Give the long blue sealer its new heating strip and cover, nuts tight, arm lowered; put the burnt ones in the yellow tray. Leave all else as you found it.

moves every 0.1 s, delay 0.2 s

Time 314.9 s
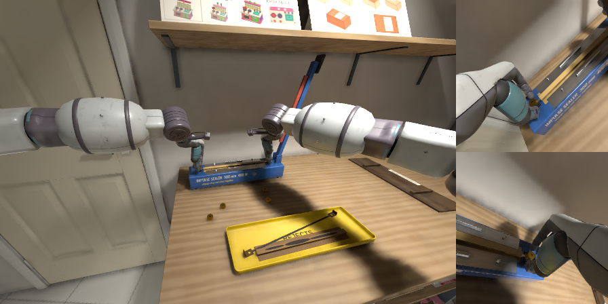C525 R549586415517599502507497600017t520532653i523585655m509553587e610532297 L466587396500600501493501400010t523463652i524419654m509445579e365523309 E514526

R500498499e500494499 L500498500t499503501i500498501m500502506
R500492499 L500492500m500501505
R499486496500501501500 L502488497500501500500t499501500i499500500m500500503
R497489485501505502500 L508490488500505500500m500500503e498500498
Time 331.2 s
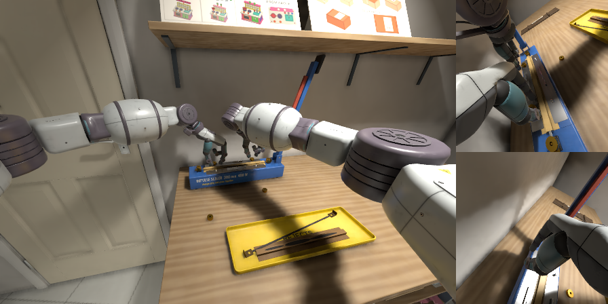C525 R527586422498598517595497531006t523541652i523580655m508555593e572534313 L485587408501600500405501469015t525471654i524425654m508446592e381531323 E514526

R504504489 L502500515t497491498
R503503487 L497499509t499492498
R501503485 L483498498
R504502490i499495499 L477498490t501501501
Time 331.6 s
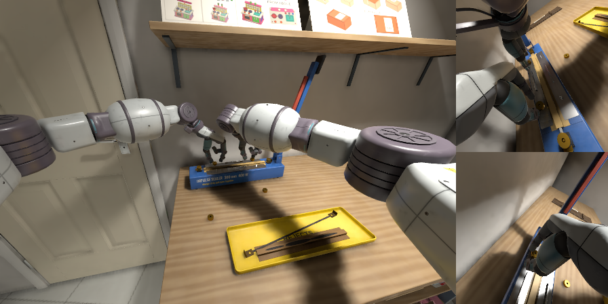C526 R526586418498598518595496531013t521536653i524583655m508555593e577535311 L485587413502600500405502469009t520463653i523420655m508446592e384532324 E514526

R516500500i499494499 L485500488t501503501
R521500508i500493499 L497502488t501503501e491504495
R514501512i500497499e500499500 L504503488
R502501512i500501500e490498503 L503503485t500501500i501505499
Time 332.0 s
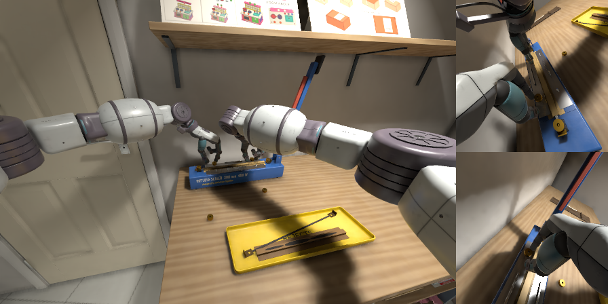C525 R531586416498598518595496531012t521536653i523580655m508555593e582536311 L479587410502600501405502469011t521463653i523416656m508446592e378532320 E514526

R498498513t504507499e487497503 L500501486i501508498
R499499514t506510499 L505502491i501511498
R501499515t506512499 L518502502i502513498
R496500511t504513498 L522501509i502512498
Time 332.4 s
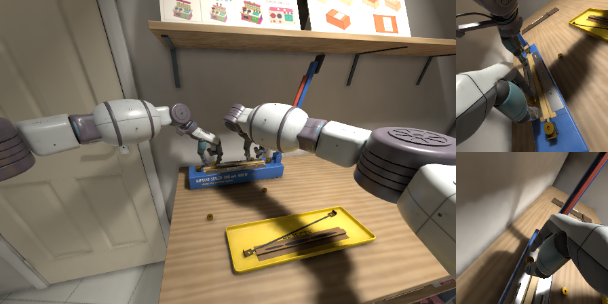C525 R531586420498598517595497531019t519528654i523580655m508555593e577535312 L480587405502600501405502469014t521464653i522412656m508446592e376532319 E514526

R484501500 L513501511i500504499m500500501
R478500491t499499500 L502500511i499498501
R486500488t498496501 L497499513t497493499i499496501
R498502489t498495501 L499500515t496491499i499496501
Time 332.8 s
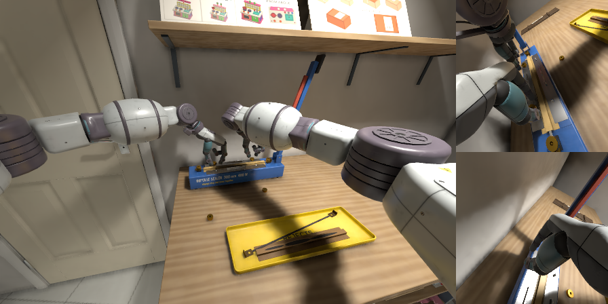C525 R527585422498598517595497531006t524541652i523580655m508555593e572535313 L485587407501600500405501469015t524471654i524424654m508446593e381531322 E514526

R504504488e514498496 L502500515t497491498i500498500
R503503487 L497499509t499492498
R501503486 L482498498
R504503490i499496499 L477499490t501501500
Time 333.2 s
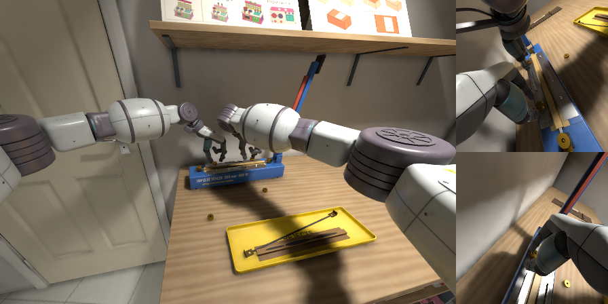C526 R526585417498598519595496531013t522536653i524583655m508555593e577534311 L485587413502600500405502469010t520463653i523420655m508446593e384531324 E514526

R516501500i500494499 L486500488t501503501
R521501508i500494499 L498501489
R514501512 L503503488t501502501e493504496
R502500512i500501500e490497503 L503503485i501505499e494503495
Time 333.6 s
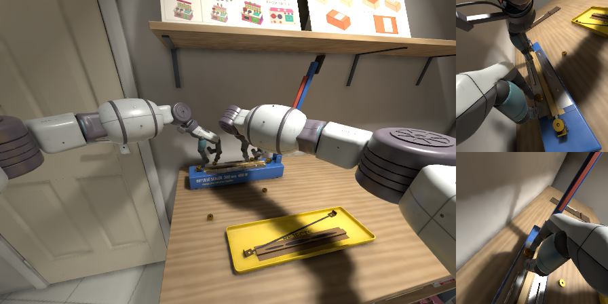C525 R531586416498598518595496531012t522535653i523580655m508555593e582535311 L479587410502600501405502469011t521463653i523417655m508446593e378531320 E514526

R498500513t503508499 L500503485i501507499
R499498515t505511499 L501501493i502511499
R501500514t505512498 L506503504i502512498
R498499509t504513498 L509502510i501513498
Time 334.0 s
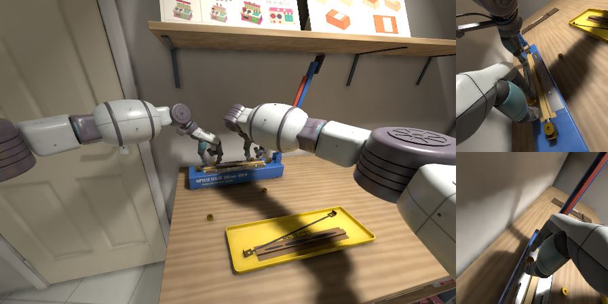C525 R531586421498598517595497531019t519528654i523580655m508555593e577535312 L480587405502600501405502469015t522464654i522412656m508446593e375532319 E514526

R491501498 Li501511497
R488501487t499500500 L500500503i500506498
R493501483t498496501
R501501486t498495501 Li500503499
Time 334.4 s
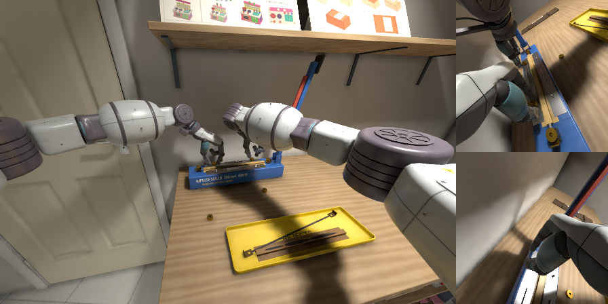C526 R529586422498598517595497531006t523541652i523580655m508555593e575535312 L482588407502600500405502469009t522464654i524423654m508446593e378532320 E514526

Li500503499
hold
hold
Li500502500
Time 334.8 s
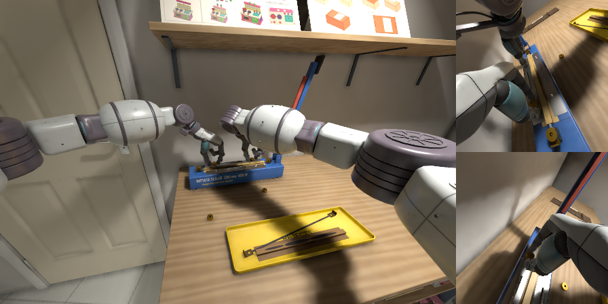C525 R529587417498598518595496531011t522536653i523580655m508555593e578536311 L482588407502600501405502469010t522464654i523422654m508446593e378532321 E514526

Li500502500
L501500500i500502500
R498499506 L507500499i500502500
R495499512 L513500498i500501500
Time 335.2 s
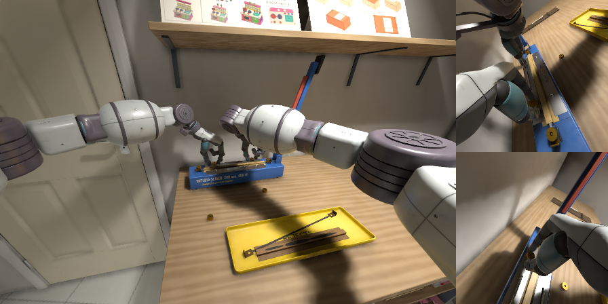C525 R529586417498598518595496531011t522536653i523580655m508555593e578536312 L482588407502600501405502469010t522464654i523421655m508446593e378532321 E514526

R490499512e482497504 L510500502i500499500
R489499507e486498503 L503500507i500497500
R493499499e496498501 L499500511t500494498
R500502492 L499500514t498492498
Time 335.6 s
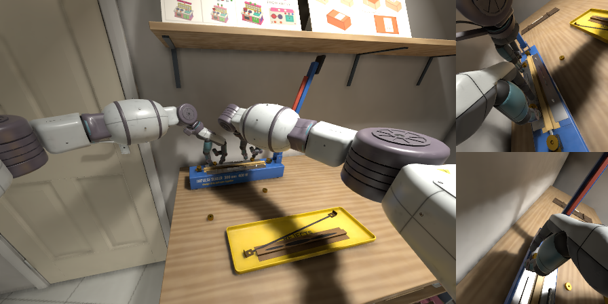C525 R526585421498598517595497531011t522536653i523580655m508555593e572535313 L485587408502600500405502469016t523470655i524422655m508446593e381531322 E514526

R503502489 L501499515t497491498
R503503487 L501498513t498491498
R501503486 L490498504t500492498
R501503487i499497500 L477499494t500498499
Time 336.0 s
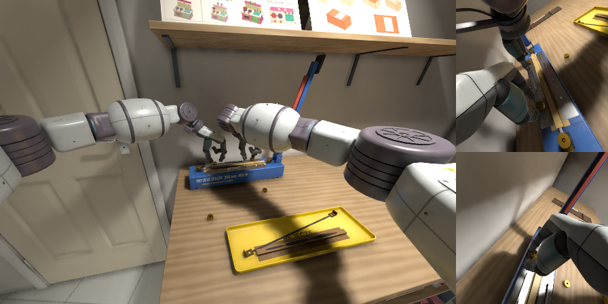C526 R526585418498598518595496531013t522536653i524583655m508555593e576535312 L485587413502600500405502469010t521463653i524420655m508446593e384532324 E514526

R510503495i499494500 L480500489t500503501
R520502504i500493499 L493501488
R519502510i500494499e506499498 L502502488t501503501
R507501512i500499500e495498501 L504503486
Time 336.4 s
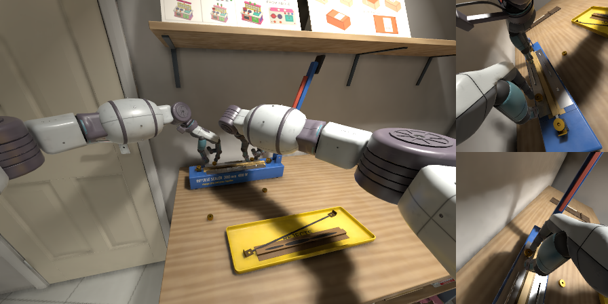C525 R531586416498598518595496531012t522536653i523580655m508555593e582536311 L478587410502600501405502469011t521463653i523417655m508446593e378532321 E514526

R499499512t502505499i500501500e488498503 L501503485i501506499
R498499514t505509499i500502500 L500503488i501509499
R500499515t505511499 L511503496i502512498
R500500514t504512498 L522503505i502513498e517503512
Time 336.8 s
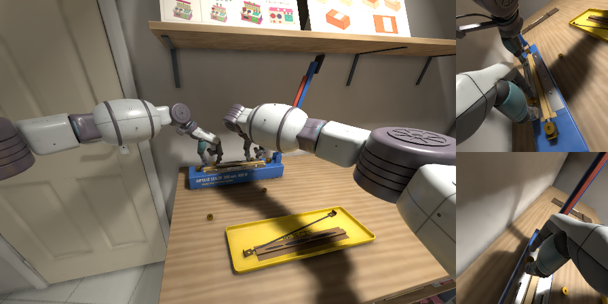C525 R531586421498598517595497531019t519528654i523579655m508555593e578535312 L480587405502600501405502469014t522464653i522412656m508446593e375531319 E514526

R490500505t502510498 L519502511i501510498e518502512
R479500495t500502499 L506501512i499500500e511500507
R480499489t499497501 L498498512i499496501e508499505
R492502488t498496501 L497499514t495492499i499495501e507504505
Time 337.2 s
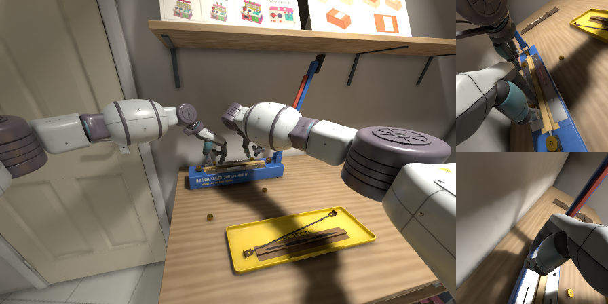C526 R527586422498598517595497531007t523540652i523580655m508555593e572535313 L485588408501600500405501469015t525471654i524424654m508446593e380531322 E514526

R502503489 L501499515t495491499e509502506
R504505488 L501501513t497492498
R502502486 L490497505t499494499
R502504486t500499500 L477500493t501499500
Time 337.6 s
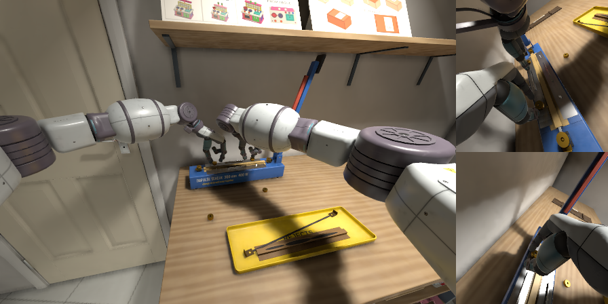C526 R525585418498598519595496531011t522536653i524582655m508555593e576534312 L485587413502600500405502469009t520463653i523420655m508446593e384532324 E514526

R510503494i499496499 L480499488t502503501
R520502504i499494499e511499497 L493501488
R518502511i500495499 L501502489
R507500512i500499500 L504503487
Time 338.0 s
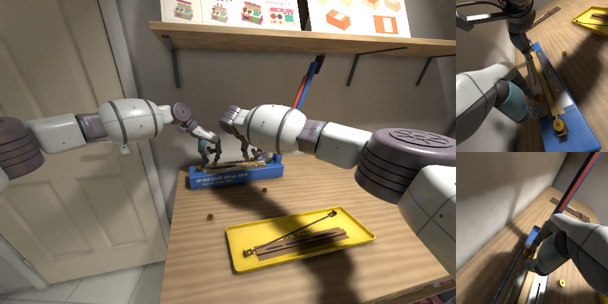C525 R531586416498598518595496531012t521536653i523581655m508555593e582535311 L478587410502600501405502469011t521463653i523417655m508446593e378532321 E514526

R500500512t502505499 L502503485i501506499
R498499514t505508499i500501500 L501503487i501509499
R500499515t505511499 L511503496i502512498e505503504
R500499514t505512498 L522502506i502513498
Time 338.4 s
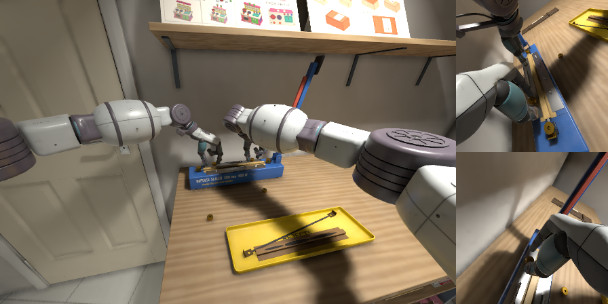C525 R531586421497598517595497531019t519528654i523580655m508555593e578536312 L480588405502600501405502469015t521464653i522412656m508446593e375532319 E514526

R490500506t502510498e487499503 L519502511i501510498
R479499495t500503499e489497502 L507498512i499500500
R480500488t499497501e497499500 L498499512i499496501
R493502488t498496501e507501498 L497499514t496491498
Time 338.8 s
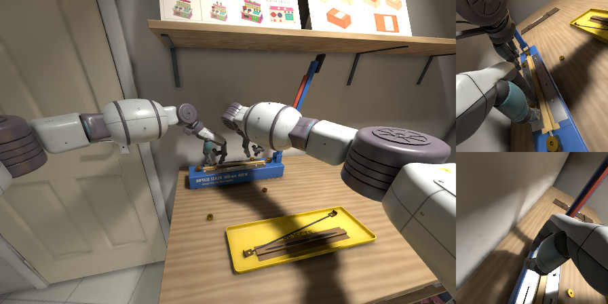C525 R527585422498598517595497531007t523540652i523580655m508555593e572535313 L485587407501600500405501469015t525471655i524424654m508446593e380531322 E514526

R503503489e511500498 L500499515t496491498
R504503488t499498500e511500498 L501499513t497491498i500498500
R501503486e510500498 L490499504
R501504487i499499500 L477500494t501500500i500499500
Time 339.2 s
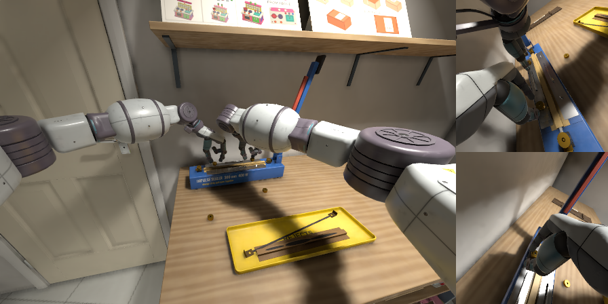C526 R526586418498598518595496531011t522537653i524581655m508555593e576535312 L484587413502600500405502469009t520463653i523421655m508446593e384532324 E514526

R510504495 L480500489t502503501
R521504505i499496500 L493502488
R519503511 L502503489
R508501512i500499500 L504503487t500501500
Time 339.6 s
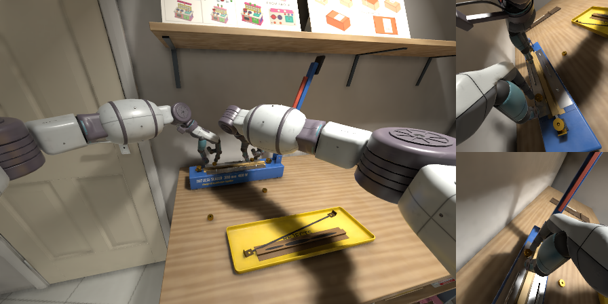C525 R531586416499598518595496531012t522536653i523581655m508555593e582535311 L479587410502600501405502469011t521463653i523417655m508446593e378532321 E514526

R499499512t502505500 L501503485i501506499
R498499514t505509500 L500502487
R500500516t506511499i500501500 L511503496i502512498
R500500515t505512498 L523503506i502513498
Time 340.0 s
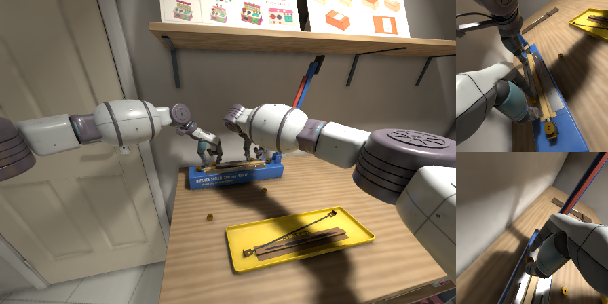C525 R531586421497598517595497531019t519528654i523580655m508555593e578536312 L480587405502600501405502469015t521464653i522412656m508446593e375532319 E514526

R490500505t502510498e487496503 L520502511i501510498e518502513
R478500494t500502500 L506500512i499500500
R480499488t499497501 L498498512i499496501
R492501488t498496501 L497499514t496491498
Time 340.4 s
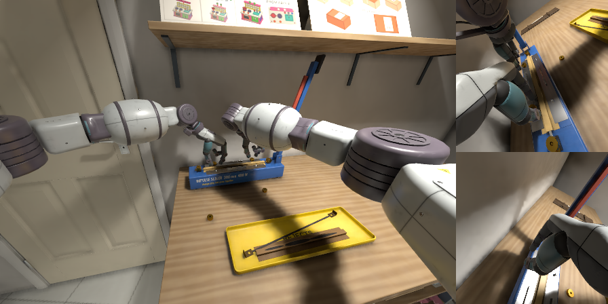C525 R527586422498598517595497531007t523540653i523580655m508555593e572535313 L485588408501600500405501469016t525471654i524424654m508446593e380532322 E514526

R503503490 L500499515t496491498
R504503489 L501499514t498491498
R502503486 L490499504
R502504486 L477499493t501500500
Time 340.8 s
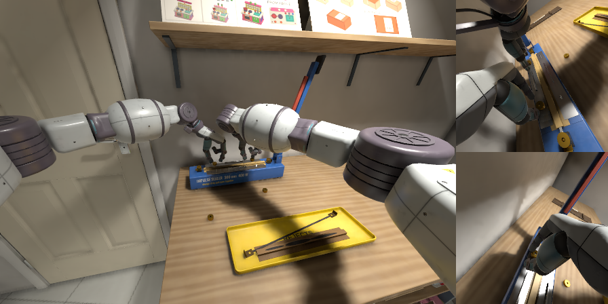C526 R526585418498598518595496531011t522537654i524582655m508555593e576535312 L484587413502600500405502469009t520463653i523420655m508446593e384532324 E514526

R511504495i499497499 L480500489t501503501
R521503505e513500496 L493501488
R519503511i500496499e504497499 L502503489
R507501512i500499500 L504503487
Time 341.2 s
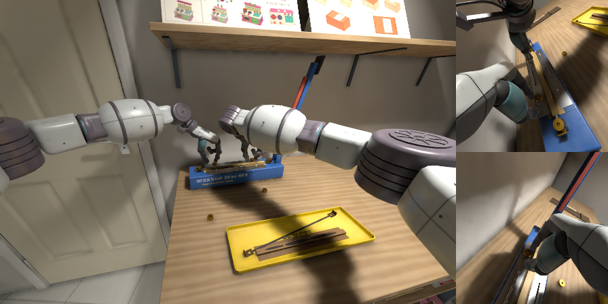C525 R531586416498598518595496531011t521536654i523581655m508555593e582535311 L478587410502600501405502469011t521463653i523417656m508446593e378532321 E514526

R499499512t502505499 L502503485
R498500514t505508498i500501500 L500503487i501509498
R500500516t506510498 L503503498i502512498
R500500514t505511498 L508502509i502513497
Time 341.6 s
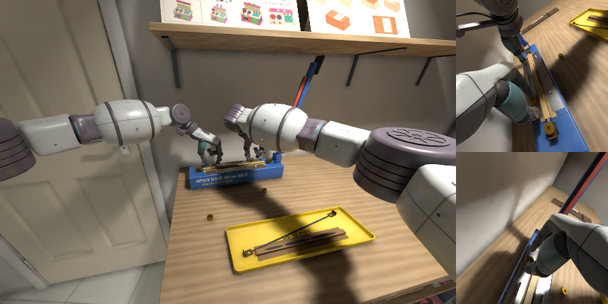C525 R531586421497598517595497531018t518529654i523580655m508555593e578535312 L480587405502600501405502469014t521464653i522412656m508446593e375532319 E514526

R495501504t503509498 L507502510i501512497
R488501492t500502500 Li500508498
R489501484t499497501 L499499501
R497501483t498496501 Li500503500
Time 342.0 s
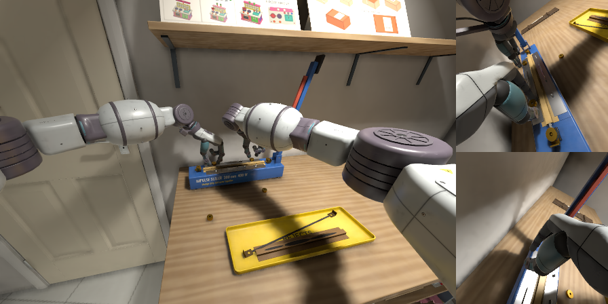C526 R529586422498598517595497531007t523540652i523580654m508555593e574535312 L482588407502600500405502470009t521464653i524423654m508446593e378532320 E514526

R503501490
R502501497 Li500504499
Li500503499
hold
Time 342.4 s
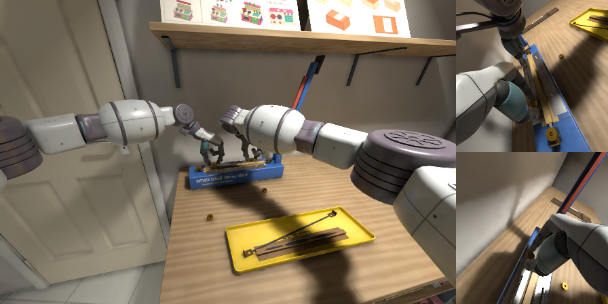C525 R529586417498598518595496531011t522536653i523580654m508555593e578536311 L482588407502600501405502469009t521464653i523422654m508446593e378532321 E514526

Li500502500
Li500502500
R499500503 L503500500
R497499510e489496503 L511500498i500502499e506502504
R494499513 L513500499i500501499
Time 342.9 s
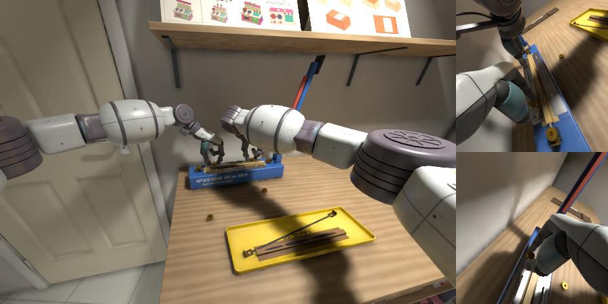C525 R529586418498598518595496531011t522536653i523580654m508555593e578536312 L482588407502600501405502469010t521464653i523421655m508446593e378532321 E514526

R490499510 L507501505i499498500
R491500503 L500500510i499497501
R496501495 L499499513t500493499
R502502490 L500499514
